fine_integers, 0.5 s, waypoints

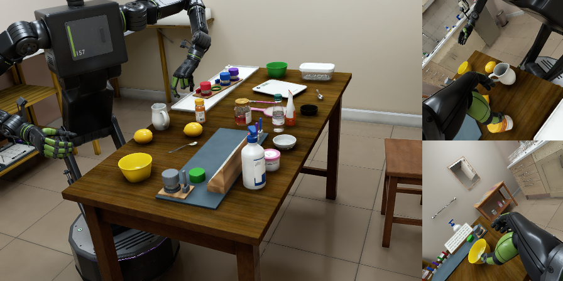R 377 -223 914, 42 87 -25, 90 -43 0, 66, tips 15 6 125, 21 87 125, 4 87 125, -12 87 122, -28 88 109. L 211 312 891, -1 0 -100, -13 99 0, 63, tips 15 -8 124, 24 -86 126, 6 -86 125, -10 -40 66, -21 -39 60. Base. Camera 1718 -520 1514, -76 47 -45, 56 82 -9
37703,-22334,91376,-17512,-11077,-13559,6638,1486,577,12477,2105,8707,12515,395,8723,12521,-1225,8732,12196,-2764,8847,10946,21105,31180,89122,2047,-31294,52,6304,1542,-781,12432,2399,-8612,12574,586,-8559,12519,-996,-4041,6597,-2120,-3931,5964,0,0,0

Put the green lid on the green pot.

37792,-22377,91339,-17507,-11063,-13559,6672,1491,584,12478,2056,8724,12575,401,8701,12508,-1222,8748,12196,-2780,8979,10941,31857,16332,90739,5253,-30888,-36,6630,1457,-614,12431,2324,-8773,12572,586,-8729,12520,-1001,-4035,6510,-2090,-3935,5978,-11,23,-1
